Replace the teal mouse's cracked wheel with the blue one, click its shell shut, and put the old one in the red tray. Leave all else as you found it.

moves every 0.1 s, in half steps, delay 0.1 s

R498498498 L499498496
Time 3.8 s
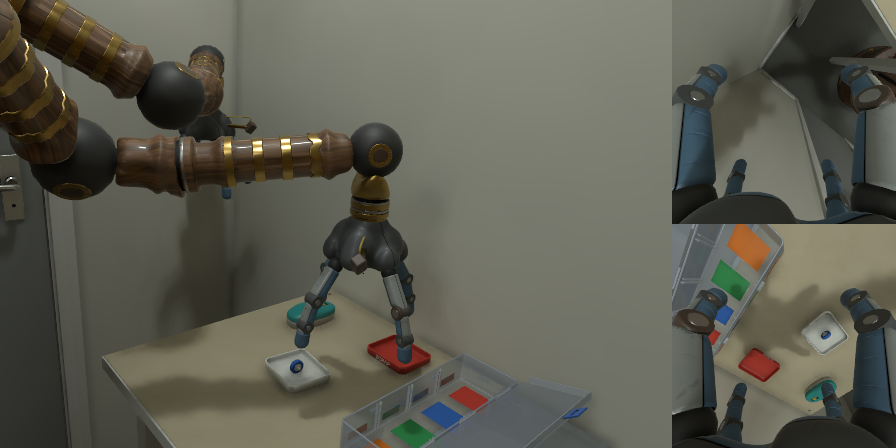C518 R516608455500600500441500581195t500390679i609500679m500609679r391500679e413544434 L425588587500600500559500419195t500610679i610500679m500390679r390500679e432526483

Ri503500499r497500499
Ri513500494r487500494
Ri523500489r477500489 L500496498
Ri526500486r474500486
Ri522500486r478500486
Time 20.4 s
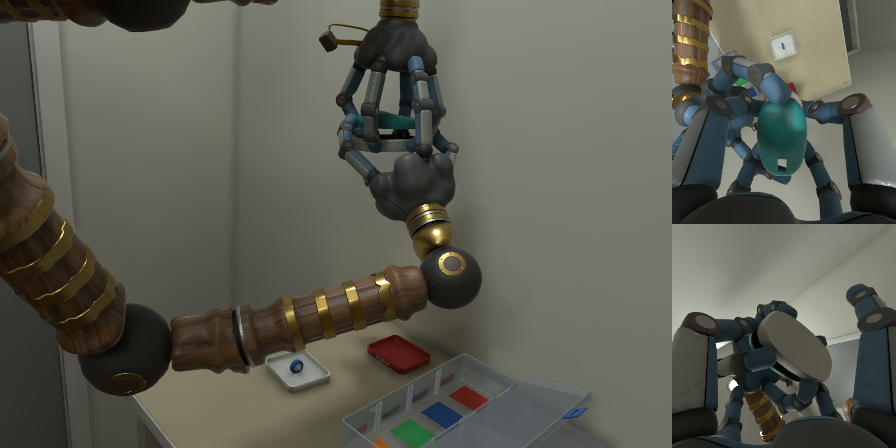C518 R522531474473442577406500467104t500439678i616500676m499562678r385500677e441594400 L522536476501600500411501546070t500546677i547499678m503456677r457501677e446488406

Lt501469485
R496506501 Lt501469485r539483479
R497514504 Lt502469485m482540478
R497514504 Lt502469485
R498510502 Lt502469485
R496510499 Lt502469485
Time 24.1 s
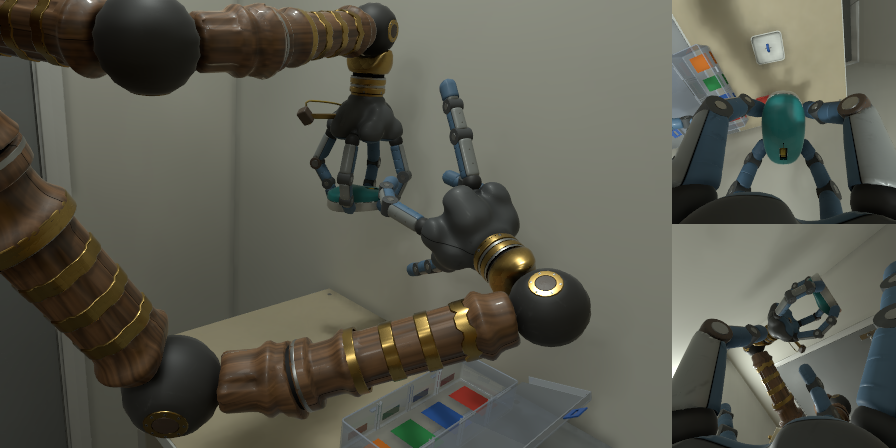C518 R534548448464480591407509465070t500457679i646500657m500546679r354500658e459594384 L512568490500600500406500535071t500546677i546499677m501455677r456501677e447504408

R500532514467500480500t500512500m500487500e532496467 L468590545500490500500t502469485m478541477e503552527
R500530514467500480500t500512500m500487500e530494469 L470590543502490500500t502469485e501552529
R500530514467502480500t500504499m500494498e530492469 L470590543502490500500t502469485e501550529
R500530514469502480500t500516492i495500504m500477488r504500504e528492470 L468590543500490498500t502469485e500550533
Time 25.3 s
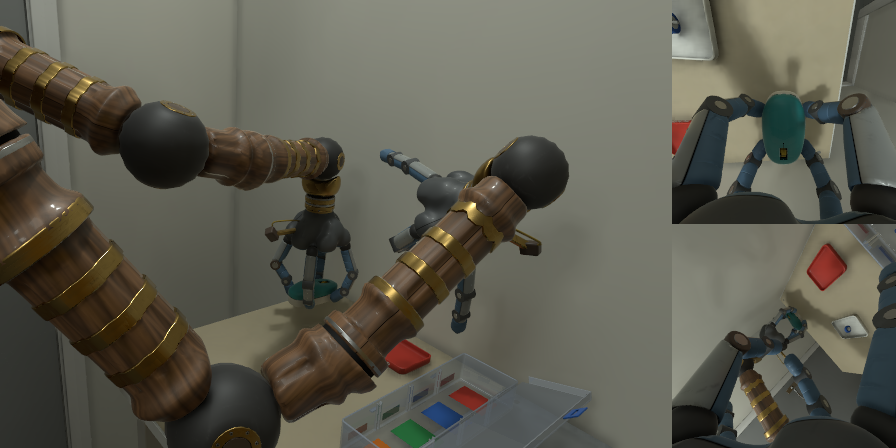C518 R536574458475561575413520454018t500480677i645500658m500517675r356500659e477589364 L496626516499600500401499513071t500546677i546499677m501455677r456501677e446535426

R499532516469500480500e538472478 L496550501t502469485m478541477e493528517
R499532516469500480500e542468479 L498536502t502469485e495520515
R497532518469500480500e544464481 L498522500t501476490i462516481m485535484r534487484e496512511
R497532518469500480500e548458484 L496510499t501492497i487504496m496512496r511496496e499506508
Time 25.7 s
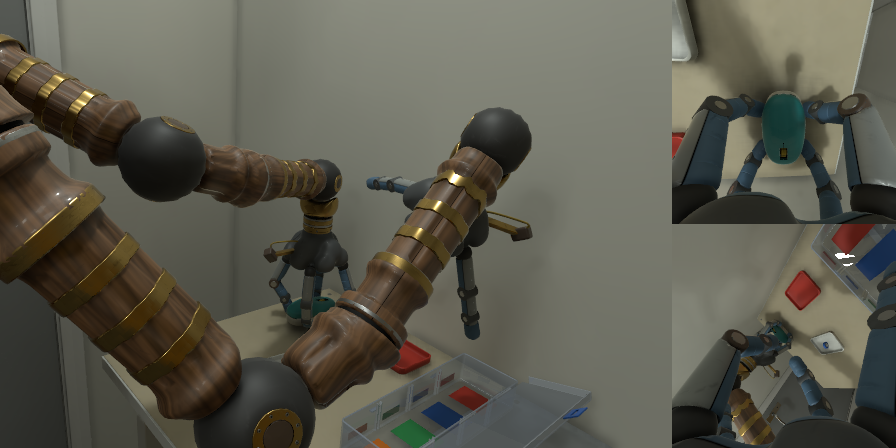C518 R537582461485580558417521449030t500475679i646500657m500525679r354500657e485583358 L495636516499600500401499513071t500546677i546499677m501455677r456501677e444540429

R497532516467500480500e551450487 Lt500501500i500500501m500499500r500500501
R497532516467502480500e554444493 Lt500501500i501501500r499499500
R497532518469502480500e553442501 Lt500502500i501502500m499498500r498498500
R497534518469500480500e548444515 L498498500t500502500i501502500r498498500
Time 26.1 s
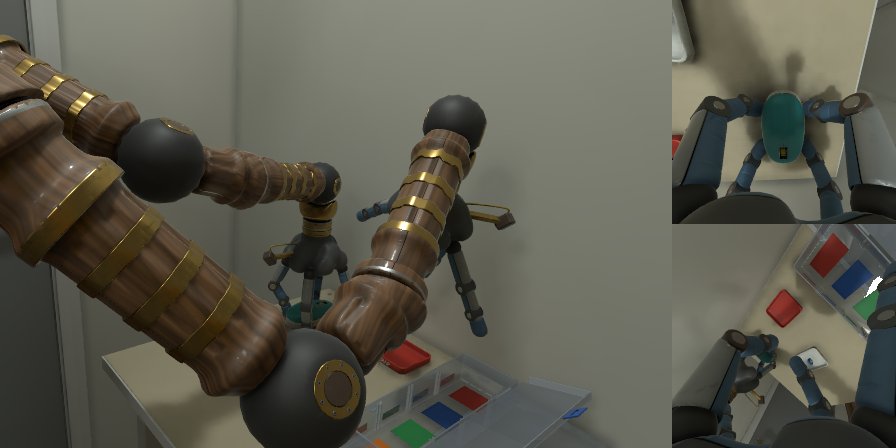C518 R537591464499593536419520444030t500475679i646500657m500525679r354500657e496573355 L495637516500600500401500513075t500548678i549497678m502453678r454502678e444541429

R499532518469498480500e544442524 Lt500503500i502502500m499497500r497499500
R497528516473500483500e533452532 Li502501499
R498522512478500486500 L498496502i502501499
R497512508487500492500 L498486500
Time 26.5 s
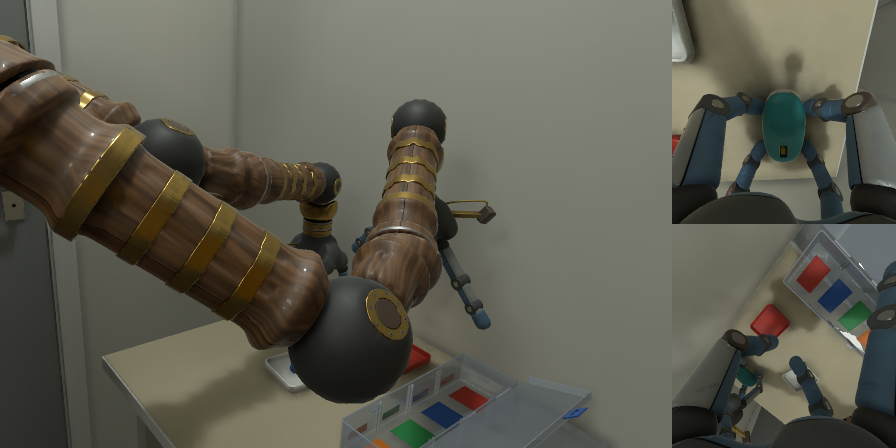C518 R538598466512598514422518440030t500475679i646500657m500525679r354500657e505561359 L495637516500600500401500513081t500551678i550499678m501450678r451501678e444541429

L496478499i502500500m499498500r497499500
R496498499 L496482499t500501501i502500501m499497501r496499501
Lt500502501
Li501501501
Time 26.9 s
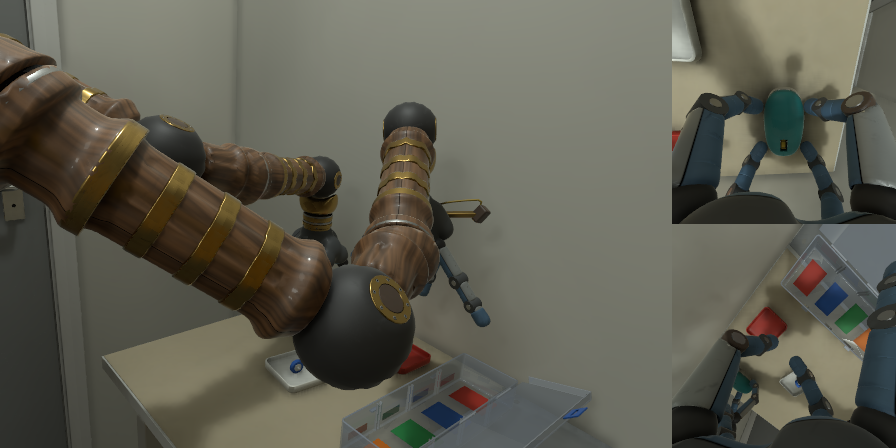C518 R538599467514598511422518439030t500475679i646500657m500525679r354500657e505560362 L495634516500600500401500513084t500552678i553499678m500448678r448500679e444540428

Lm500499500r498500500
Lt500501500m500499500
L498498500r499500500
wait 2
Lt500495500i495500500m500505500r505500500
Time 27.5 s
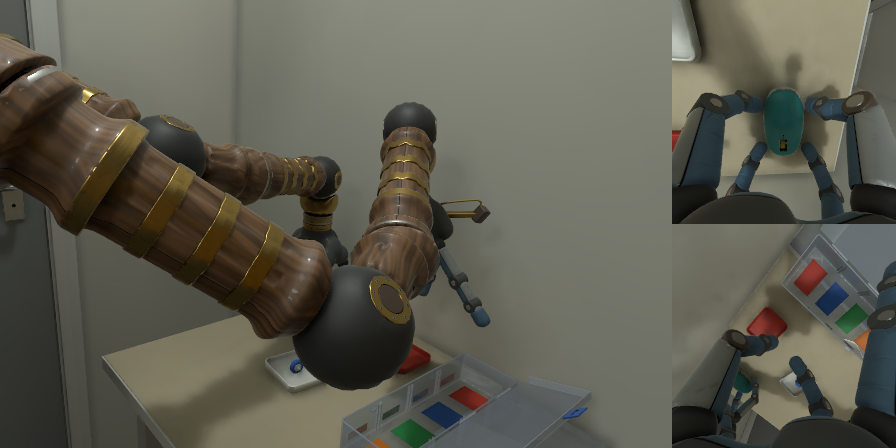C518 R538599467514598511423518439030t500475679i646500658m500525679r354500657e505560362 L495634516500600500401500513087t500554679i553500679m500447679r446500679e444540428

Lt500490500i490500500
Lt500496500i495500500r505500500
Lt500501500i501500500m500505500r505500500
Lm500505500r505500500
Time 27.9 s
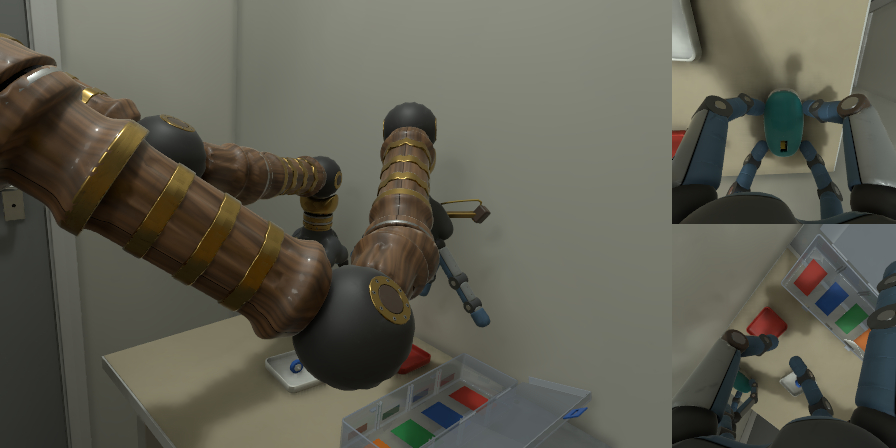C518 R538599467514598511423518439030t500475679i646500657m500525679r354500657e505560362 L495634516500600500401500513078t500548679i549499679m500451679r451500679e444540428

Lt500499500i498501500m499500500r501500500
Lt500493499i490500498m499506498r507500498
Lt500488497i484500495m499513495r513499495
Lt500487496i481501494m500518494r518499494
Lr518499494
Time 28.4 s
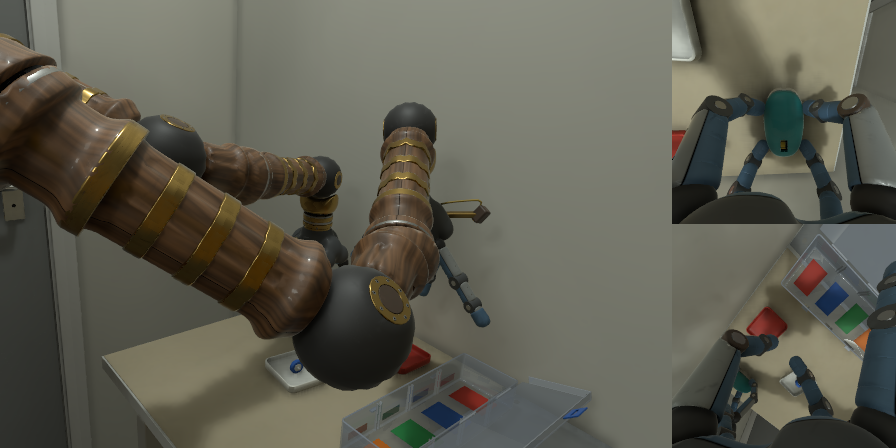C518 R538599467514598511423518439030t500475679i646500657m500525679r354500657e505560362 L495634516500600500401500513075t500548679i548499679m500453679r453501679e444540428

Lr517499494
hold
Lm498516495r516498495
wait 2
L496486499
L498472500
L498454502i482503494r516497494
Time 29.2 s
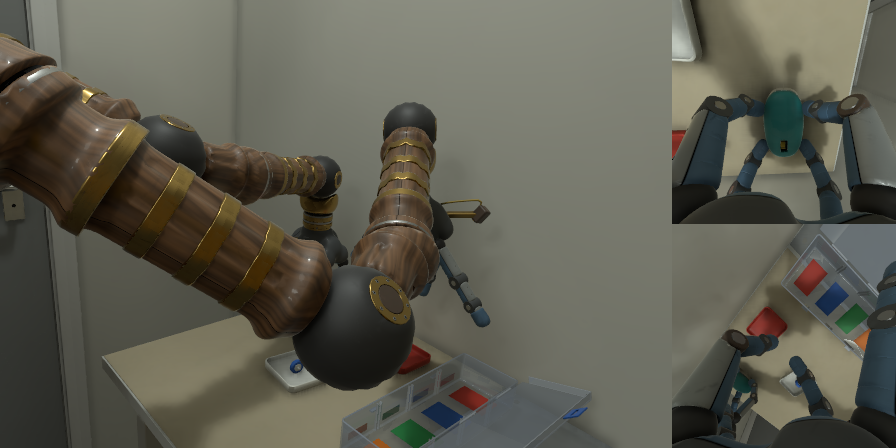C518 R538599467514598511423518439030t500475679i646500657m500525679r354500657e505560362 L495633516500600500401500513073t500547679i547498678m501455678r455501678e444540428

L495440503e511470498
L488430508e513462498
R495498503 L479428517e511468504
R482504519 L464426530e512472514
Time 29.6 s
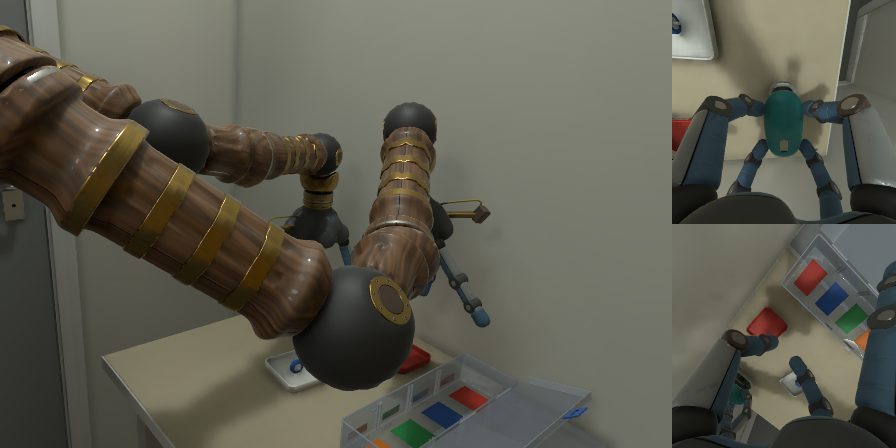C518 R538599467514598511423518439030t500475679i646500657m500525679r354500657e505560362 L495621517500600500401500513073t500547679i547499678m501455678r455501678e446533425

R466510541 L452426542e513472521
R450516564 L449424548t500488496i482504494m497516495r516496495e514468525
R439520579500500500500 L447424548e513470529
R436524584 L447424546e513470531
